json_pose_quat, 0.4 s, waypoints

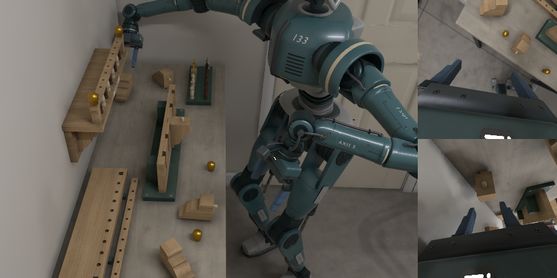R 438 -594 117, 42 55 -72, -82 58 -4, 53. L 396 330 221, 35 -5 -93, -18 -98 -1, 110. Base. Camera 937 986 1094, -38 -67 -64, -88 48 2
{"right": {"position": [0.438, -0.594, 0.117], "rotation": [0.339, -0.432, 0.820, 0.158], "gripper": 0.053}, "left": {"position": [0.396, 0.330, 0.221], "rotation": [0.011, 0.979, -0.090, 0.181], "gripper": 0.110}, "base": [0.000, 0.000, 0.000]}

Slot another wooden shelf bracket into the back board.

{"right": {"position": [0.448, -0.580, 0.076], "rotation": [0.342, -0.415, 0.826, 0.170]}, "left": {"position": [0.396, 0.330, 0.220]}}
